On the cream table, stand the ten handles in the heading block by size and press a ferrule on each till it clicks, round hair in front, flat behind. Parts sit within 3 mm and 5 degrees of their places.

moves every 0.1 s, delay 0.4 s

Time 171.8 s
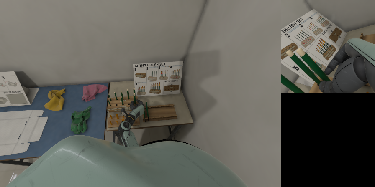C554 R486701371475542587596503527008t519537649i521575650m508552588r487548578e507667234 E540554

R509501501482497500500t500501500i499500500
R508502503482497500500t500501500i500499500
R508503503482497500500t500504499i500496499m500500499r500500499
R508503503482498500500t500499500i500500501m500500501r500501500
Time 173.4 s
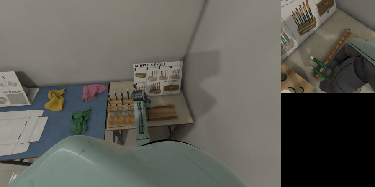C554 R501707367464593508591534523006t519539649i521574650m508553590r487549580e501664268 E540554

R512510504482497500500
R513512504482497500500
R513513503484498500500
R513512502487498500500
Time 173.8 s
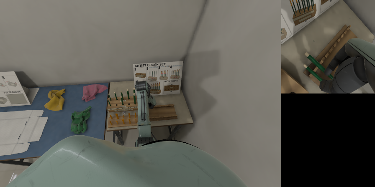C554 R505710367464591480590540516006t519539649i521574650m508553590r487549580e502658284 E540554

R509509501492498500500
R504504501497499500500
hold
hold
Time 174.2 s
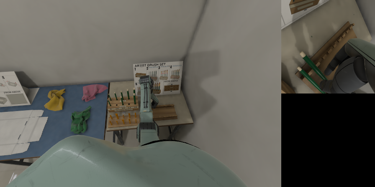C554 R511715367464583457590544509006t519539649i521574650m508553590r487549580e504649299 E540554

hold
R499504499
R499508498
R498511496
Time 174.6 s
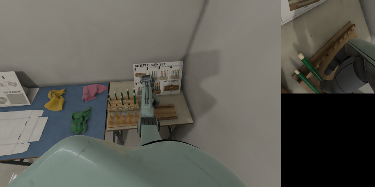C554 R512716368464581454589544509006t519539649i521574650m508553590r487549580e505648301 E540554

R498512496
R498511497
R498508498
hold
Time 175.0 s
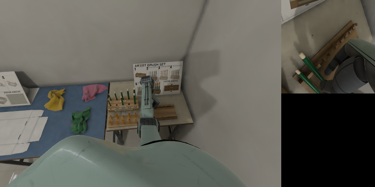C554 R511719367464581454589544509006t519539649i521574650m508553590r487549580e505648300 E540554

R500501500
Rt500502500
Rt500505500i500497501
Rt500506500
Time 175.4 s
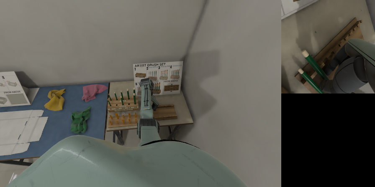C554 R511723366464582454589544509005t519539649i521573650m508553590r487549580e504649300 E540554

R500501500t500501500i500496501
Ri501494500
Rt500503499i500498499
Rt501509498i501495498m500499498r500500499
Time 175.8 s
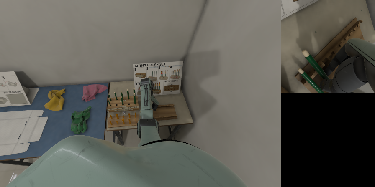C554 R511723366464582454589544509002t519541649i521571651m508553590r487549580e504649300 E540554

Rt501513497i501492497m500499496r500500496
Rt501510497i501494498
Ri501493498m500500496r500500496
Rt501510497i501492497m500500496r500500497
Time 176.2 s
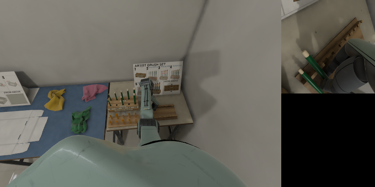C554 R511723366464582454589544509001t519541649i522569650m508553590r487549580e504649300 E540554

Rt501511497i501491497m500500496r500500497
R500500500m500500496r500500497
Rm500500496r500501497
Rt501510498i501493498m500500496r500501497
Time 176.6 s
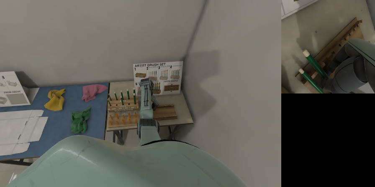C554 R511723366464582454589544509000t519542649i522569650m508552584r487549575e504649300 E540554

R500499500t501506499i501496499m500501497r500501497
R500493499504501499500m500501500r500501499
R500486498508502499500m500500502r500500501
R498479497511503499500r500500502
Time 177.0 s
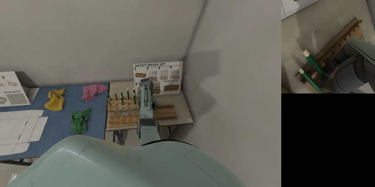C554 R511723366464582454589544509000t519542649i522569650m508552579r487549571e504649300 E540554

R496475496512503499500t501507498i500494498
R492473495513503498500t501508498i500493498
R487470493514504498500t501509497i501492497m500501499r500501499
R484466492515504499500t502510497i502490497m500501497r500501497
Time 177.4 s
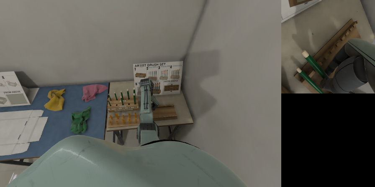C554 R510718366465587465590541511000t519542649i522570651m508553580r487550571e504654292 E540554

R483463491516504499500
R482463491516504499500m500500497r500501498
R481463491516504498500
R481463492516504498500
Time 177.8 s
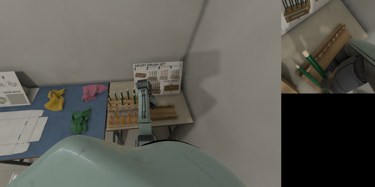C554 R506704364466593487592536515000t519543649i522570650m508554579r487551570e502660279 E540554

R481463492516504499500
R481465492516504499500
R482467492516503499500
R482472494516503498500
